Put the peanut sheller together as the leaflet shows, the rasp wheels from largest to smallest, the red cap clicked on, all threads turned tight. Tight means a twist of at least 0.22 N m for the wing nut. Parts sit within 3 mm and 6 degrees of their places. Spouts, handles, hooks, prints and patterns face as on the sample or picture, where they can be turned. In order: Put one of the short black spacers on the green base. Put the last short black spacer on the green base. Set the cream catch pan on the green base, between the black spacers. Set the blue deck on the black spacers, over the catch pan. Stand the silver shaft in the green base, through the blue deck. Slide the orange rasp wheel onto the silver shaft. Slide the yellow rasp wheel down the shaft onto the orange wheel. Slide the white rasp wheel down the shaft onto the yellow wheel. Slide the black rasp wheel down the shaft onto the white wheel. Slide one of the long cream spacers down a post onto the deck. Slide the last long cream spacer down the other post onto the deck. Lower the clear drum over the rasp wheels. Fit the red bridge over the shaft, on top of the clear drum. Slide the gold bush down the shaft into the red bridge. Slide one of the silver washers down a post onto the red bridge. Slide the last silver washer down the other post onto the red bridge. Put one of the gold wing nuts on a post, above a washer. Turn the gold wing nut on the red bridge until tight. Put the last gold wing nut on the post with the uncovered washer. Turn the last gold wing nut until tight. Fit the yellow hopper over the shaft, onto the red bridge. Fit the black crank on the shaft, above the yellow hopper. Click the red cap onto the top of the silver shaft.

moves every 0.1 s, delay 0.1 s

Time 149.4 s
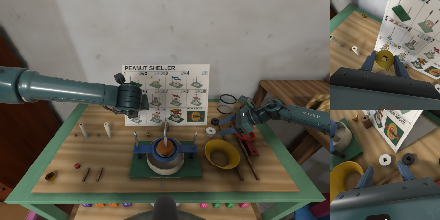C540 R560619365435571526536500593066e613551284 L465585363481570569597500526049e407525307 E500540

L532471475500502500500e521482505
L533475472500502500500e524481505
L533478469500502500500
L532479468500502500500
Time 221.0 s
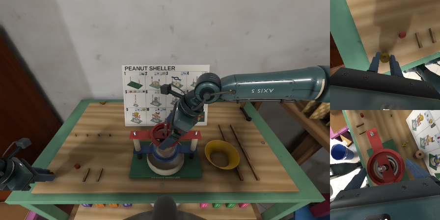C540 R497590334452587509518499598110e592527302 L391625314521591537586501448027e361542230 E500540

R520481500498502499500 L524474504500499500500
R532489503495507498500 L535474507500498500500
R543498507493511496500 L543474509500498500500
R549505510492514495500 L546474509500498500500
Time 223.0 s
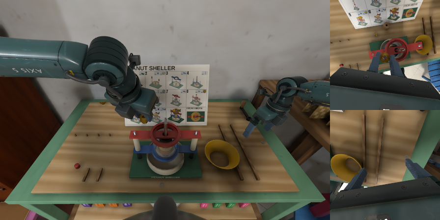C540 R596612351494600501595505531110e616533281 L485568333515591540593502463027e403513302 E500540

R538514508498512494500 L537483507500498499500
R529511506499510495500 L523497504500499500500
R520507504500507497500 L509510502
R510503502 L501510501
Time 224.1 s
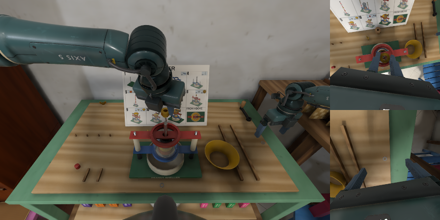C540 R610618353501600500599499516110e614536284 L496567335514590540593501464027e414512306 E500540

L500512500
L500515499
L500513499
L500512499
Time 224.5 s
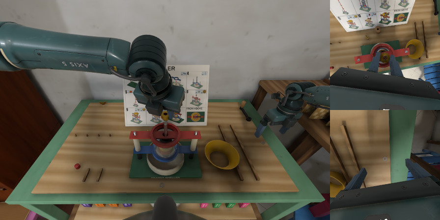C540 R610618353501600500599499516110e614536284 L496572335514590540593501464027e414515307 E500540

L500511500
L500513500
L500517500
L500522500
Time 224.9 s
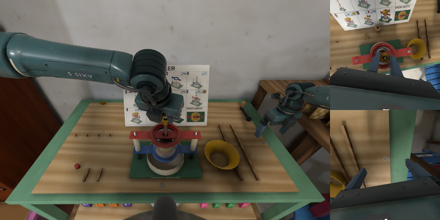C540 R610617353501600500599499516110e614536284 L496578335514590540593501464027e414518308 E500540

L500525500
L500520500
L500513500
L500506500
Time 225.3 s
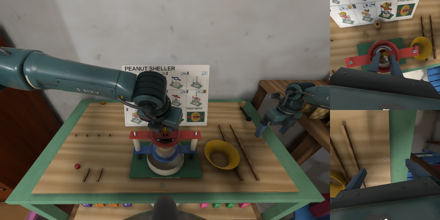C540 R610618353501600500599499516110e614536283 L496587335514590540593501464027e415523309 E500540

hold
hold
hold
L500503500
L499506500500500499500
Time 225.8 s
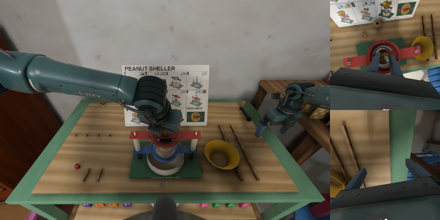C540 R610618353501600500599499516110e614536284 L496588335514590540593501464027e415523310 E500540

L499507500e501502500
L499506500e502500500
hold
hold
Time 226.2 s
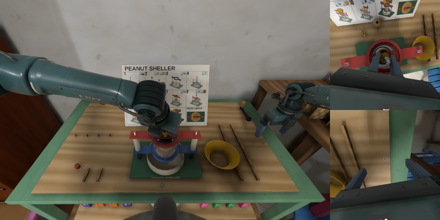C540 R610617353501600500599499516110e614536284 L496591335515590540593501464027e415524310 E500540

hold
L500500500500500500511
hold
hold
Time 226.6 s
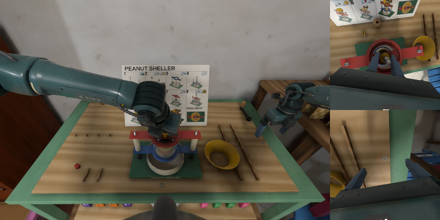C540 R610617353501600500599499516110e614536284 L496591335515590540593501464038e415524310 E500540

hold
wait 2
R500502500500500500497
R500504500
R500507500
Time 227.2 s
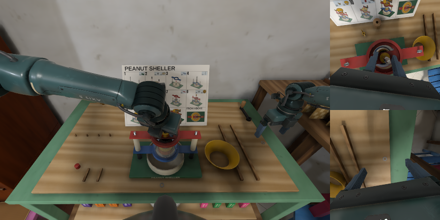C540 R610618353501600500599499516107e614536284 L496591335515590540593501464038e415524310 E500540

R500509500500500500497
R500511500
R500513500500500500497
R500514500
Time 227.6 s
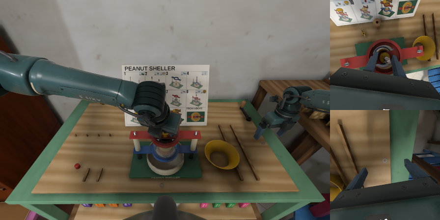C540 R610623353501600500599499516101e614539285 L496591335515590540593501464038e415524310 E500540

R500513500500500500497
R500511500
R500510500500500500497
R500509500
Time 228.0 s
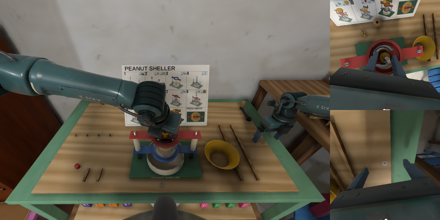C540 R610628353501600500599499516095e613541286 L496591335515590540593501464038e415524310 E500540

R500508500500500500497
R500507500
R500507500500500500497
R500506500
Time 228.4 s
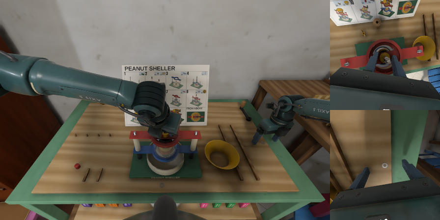C540 R610631353501600500599499516089e612543287 L496591335515590540593501464038e415524310 E500540

R500504500500500500497
hold
R500500500500500500497
hold
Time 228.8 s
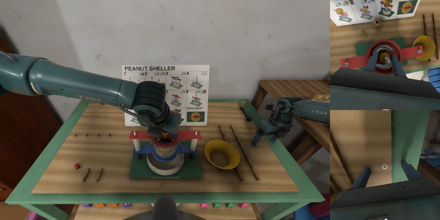C540 R610632353501600500599500516083e612543287 L496591335515590540593501464038e415524310 E500540

R500500501500500500497
hold
R499500500500500500497
hold
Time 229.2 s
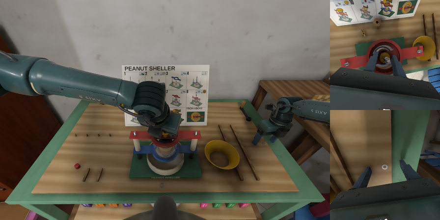C540 R610632354501600500599500516077e611543287 L496591335515590540593501464038e415524310 E500540

R500500500500500500497
hold
R500500500500500500497
hold
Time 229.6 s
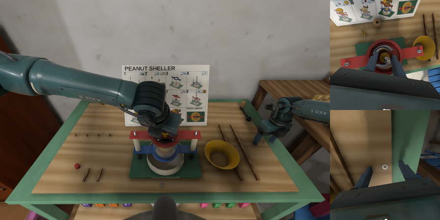C540 R610632354501600500599500516071e611543287 L496591335515590540593501464038e415524310 E500540

R500500500500500500497
hold
R500500500500500500497
hold
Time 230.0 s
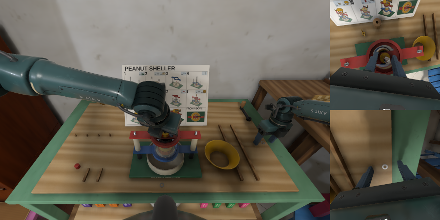C540 R610632354501600500599500516065e611543287 L496591335515590540593501464038e415524310 E500540

R500500500500500500497
hold
R500500500500500500497
hold
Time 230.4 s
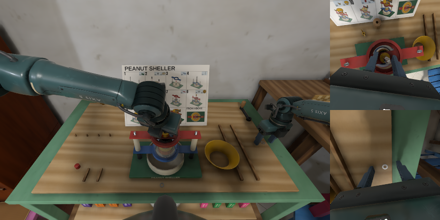C540 R610632354501600500599500516059e611543287 L496591335515590540593501464038e415524310 E500540

R500500500500500500497
hold
R500500500500500500497
hold
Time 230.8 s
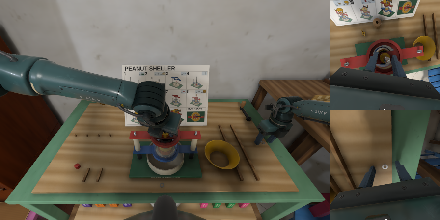C540 R610632354501600500599499516053e611543287 L496591335515590540593501464038e415524310 E500540

R500500500500500500497
hold
R500500500500500500497
hold
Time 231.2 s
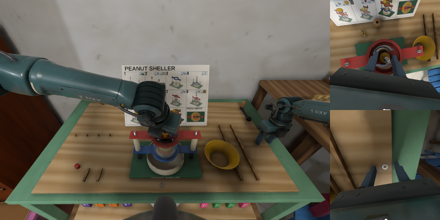C540 R610632354501600500599499516047e611543287 L496591335515590540593501464038e415524310 E500540

R500500500500500500497
hold
R500500500500500500497
hold
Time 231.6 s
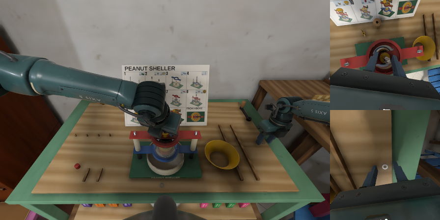C540 R610632354501600500599499516041e611543287 L496591335515590540593501464038e415524310 E500540

R500500500500500500497
hold
R500500500500500500497
hold
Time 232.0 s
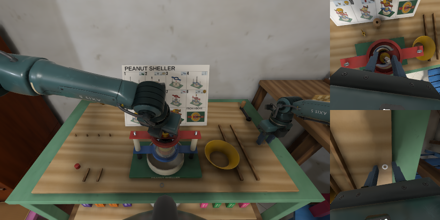C540 R610632354501600500599499516035e611543287 L496591335515590540593501464038e415524310 E500540

R500500500500500500497
hold
R500500500500500500497
hold
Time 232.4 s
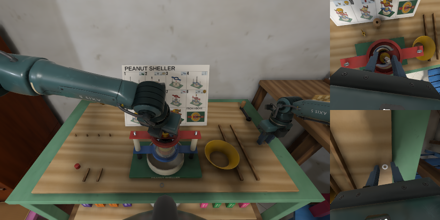C540 R610632354501600500599499516029e611543287 L496591335515590540593501464038e415524310 E500540

R500500500500500500497
hold
R500500500500500500497
hold
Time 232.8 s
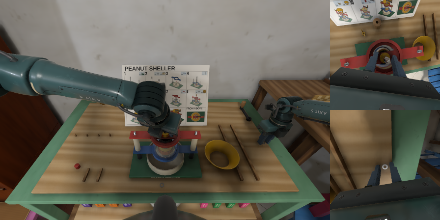C540 R610632354501600500599499516023e611543287 L496591335515590540593501464038e415524310 E500540

R500500500500500500497
hold
R500500500500500500497
hold
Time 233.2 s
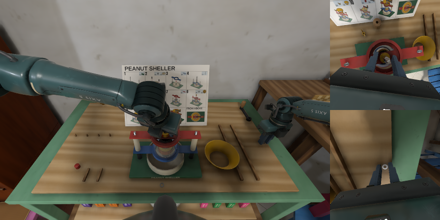C540 R610632354501600500599499516017e611543287 L496591335515590540593501464038e415524310 E500540

R500500500500500500497
hold
R500500500500500500497
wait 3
R500492500 L498493497
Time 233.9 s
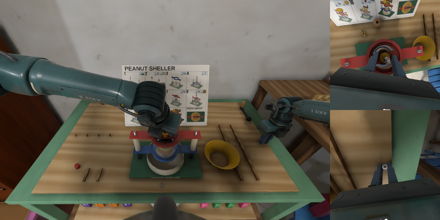C540 R610632354501600500599499516014e611543287 L496591335515590540593501464038e415524310 E500540

R498484499 L497486493
R488478497 L494480488
R476476494500499499500 L489480486501499500500
R464475491500498499500e503481496 L474489486502498500500
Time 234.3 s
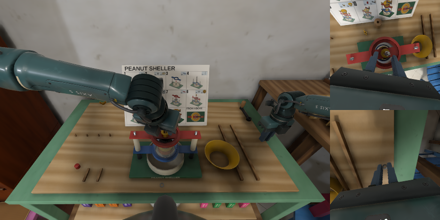C540 R604624352501600500599499516014e613538285 L493583330515590541594501465038e411520307 E500540

R457476489500497500500e502482496 L458498490503497499500
R454476489500497501500e499484500 L449500497504497498500
R454477489499498500500e497488502 L448498503504498499500
R453477489499498500500e494486505 L448496504504498499500
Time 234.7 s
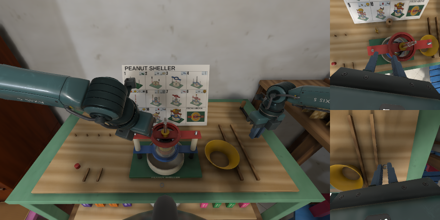C540 R585613348501600500598499520014e613531284 L473582329515587547595501468038e391521296 E500540

R453477489500497500500 L447497503503498499500
R453476489500497501500 L446497501503498499500
R454477489499497501500 L446496499503498500500e461512446
R454477489500497500500 L447496498503497500500
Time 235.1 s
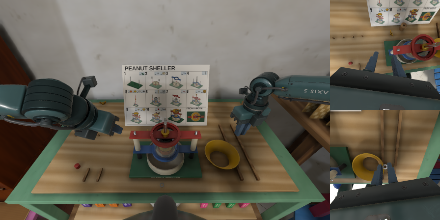C540 R565603343501600500597499524014e609525288 L449580329515585551596501471038e371526275 E500540

R453477489500497500500 L448496498503497499500
R453476489 L449497499502498499500
R454476489499497501500 L454497499502499499500
R454477489499497501500e475483515 L466497499502499500500
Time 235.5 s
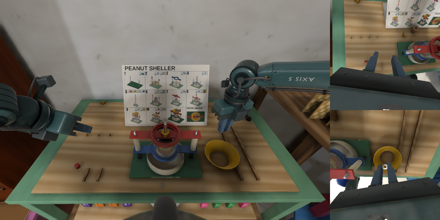C540 R544592339500600500596499528014e601520294 L428579328515582555596500474038e362535250 E500540

R454478489500497500500 L478498499
R457480490500497500500 L489499500501499500500
R462486491
R477498495500499501500
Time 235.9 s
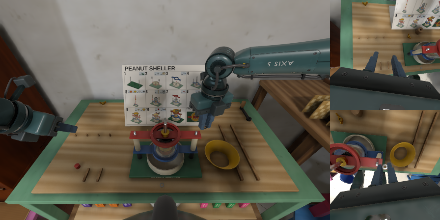C540 R526584334501600500595499531014e590514300 L421578328514582556597501475038e361538244 E500540

R492510498
R499510500
hold
hold
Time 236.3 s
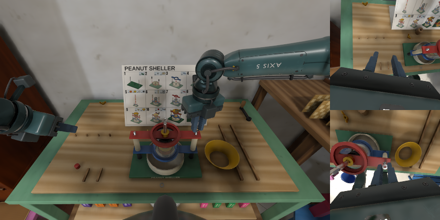C540 R523587334500600500595500532014e588515301 L422578328514582556597501475038e361537244 E500540

hold
hold
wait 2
R500505500
R500509500500500499500
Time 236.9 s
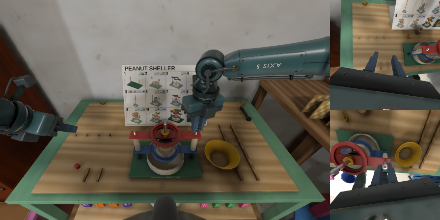C540 R523587334500600501595500532014e588515301 L422578328514582556597501475038e361537244 E500540

R500510500
R500508500
R500507500
R500506500
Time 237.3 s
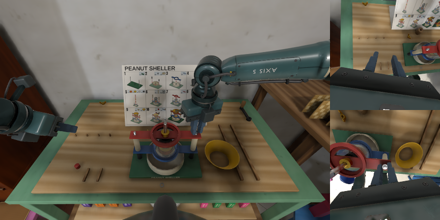C540 R523591334501600500595499532014e588517302 L422578328514582556597501475038e361537244 E500540

hold
R500501500
hold
hold
R500500500500500500511
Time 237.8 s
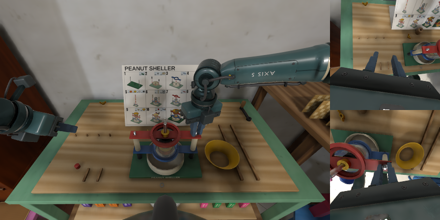C540 R523592334501600500595499532014e588517303 L422578328514582556597501475038e361537244 E500540

hold
hold
hold
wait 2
R500492500 L502501500500502502495
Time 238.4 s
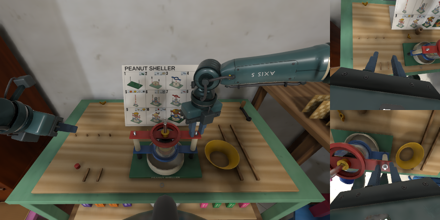C540 R523593334501600500595499532025e588517303 L422578328514582556597501475038e361537244 E500540

R501483500500499500500 L505502499499505504500
R504479502499498501500 L509504497499509506495
R509482504497496502500 L512505497499512508500
R517495508494492504500 L515506496499514510500
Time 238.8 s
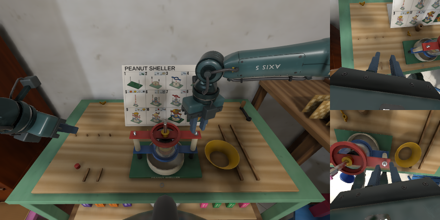C540 R524586335500600499594500534025e590515301 L424580327514583554594507465028e361536248 E500540

R525509511491488506500 L516506496499515510500
R528518513491486507500 L516506496498515510500
R528520513491486508500 L516506496498515510500
R528522512492486508500 L516506496499515509497
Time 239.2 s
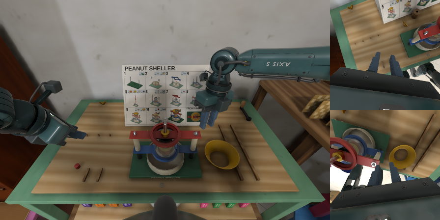C540 R535590339492599486586514549025e596524299 L431582325512586549581520445028e363533257 E500540

R528523512492486509500e506519499 L515506496499515509500e507490519
R528523512492486510500 L515506496498516509500
R528524512493486510500 L515506496498516509500
R528525511493487510500 L516506496498516508500
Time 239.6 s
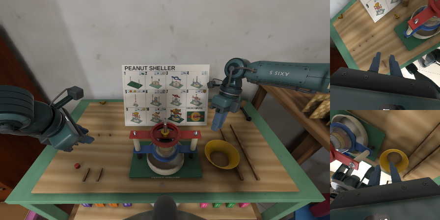C540 R548599344483594471571532563025e598533300 L438584324511589544563529428025e367529266 E500540

R528524512493487510500 L516506496498516508500
R526523512494488510500 L516506496498516508500
R524521510495489510500 L516506495498516508500
R518516508497491508500 L516506495499516508500
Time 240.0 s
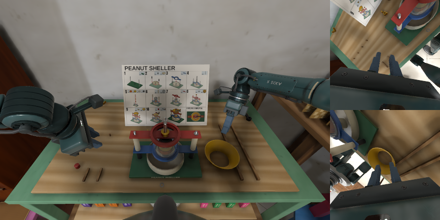C540 R558608348476588459555547569025e594541302 L444587322510591540543532416025e370527272 E500540

R512510505498495505500 L516506495499516507500
R505505502499498502500 L515506494498517507500e514492518
L516506494497517507500
R500500501 L516506494498516506500
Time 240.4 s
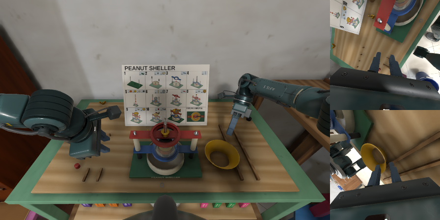C540 R564614351472584453544554571025e589547305 L452590319508593535513534407025e377523283 E500540

L516506493498516506500
L516506493498517506500
L517506493497517506500
L517507493497517506500
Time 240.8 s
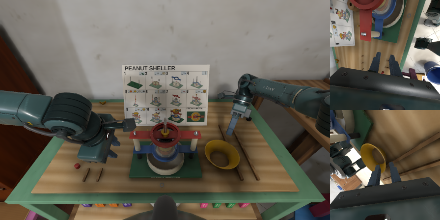C540 R564614351472584453544554571025e588547305 L459593317507595530486530406025e384522291 E500540

L517507492498517506500e520494517
L516506492498517505500
L517506492497517505500
L517506491497517505500
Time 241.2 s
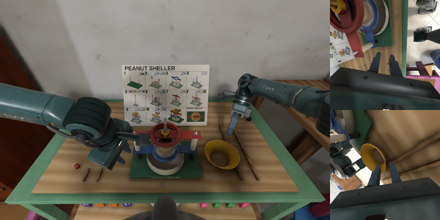C540 R564614351473584453544554572025e588547305 L466596313506597524460525412025e393520298 E500540

L517506491497518504500
L516507491497518504500
L516508492498517504500
L516508493498517504500
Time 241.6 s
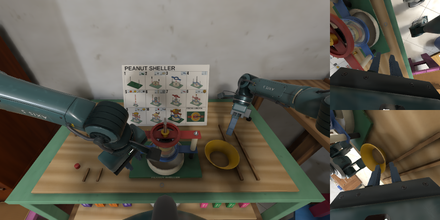C540 R564614351473584453544554572025e588547305 L474599309505598519436517425025e402521303 E500540

L516509494497517504500e520500511
L515509495496517503500e520501509
L514510496497518503500
L514511497497518503500
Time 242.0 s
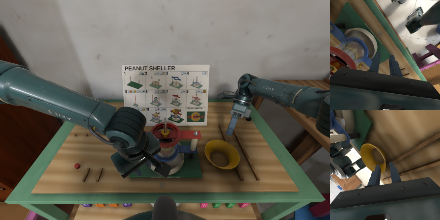C540 R564614351473584453544554572025e588547305 L481602307503599513418510444025e410522308 E500540

L514512498497518502500
L513512499497517502500
L512513500497517502500
L512515501496518502500
